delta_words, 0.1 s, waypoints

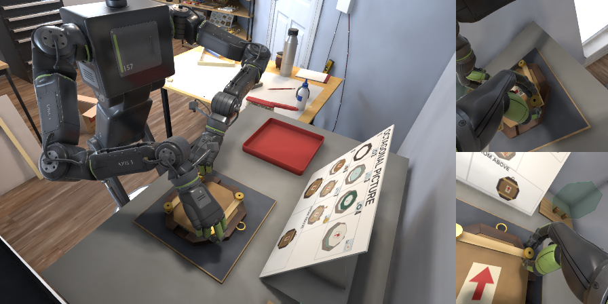R -24 576 389, 1 100 1, 69 0 -73, 28, tips 15 25 125, 23 68 126, 6 69 125, -10 40 66, -22 39 59. L -64 575 588, 1 100 0, 55 -1 83, 28, tips 15 -25 124, 24 -69 125, 7 -68 125, -10 -41 63, -22 -39 57. Base. Camera 632, 2 64 77, 100 -4 0

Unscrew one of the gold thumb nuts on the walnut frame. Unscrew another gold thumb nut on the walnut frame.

R left 1 down 1 cw 26 tipleft 1 open 1t500500500i500500500m500500500r500500500l500500500 L right 1 down 1 cw 29 close 1t500500500i500500500m500500500r500500501l500500501 B500500500
